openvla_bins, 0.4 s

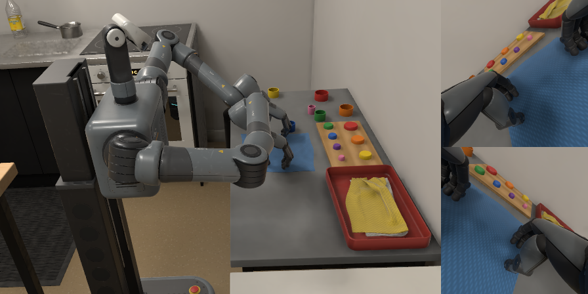R 189 49 1478, 8 86 51, 99 -1 -13, 36, tips 17 20 124, 26 73 125, 6 73 125, -15 73 121. L 209 -47 1634, 8 86 51, -99 1 12, 37, tips 17 -20 123, 26 -73 124, 6 -74 124, -15 -74 121. Base. Camera 829, -7 -86 -51

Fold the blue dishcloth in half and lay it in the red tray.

128 131 130 128 128 128 97 128 128 128 128 128 128 128 128 128 128 128 128 128 131 130 128 128 128 98 128 128 128 128 128 128 128 128 128 128 128 128 128 128 128
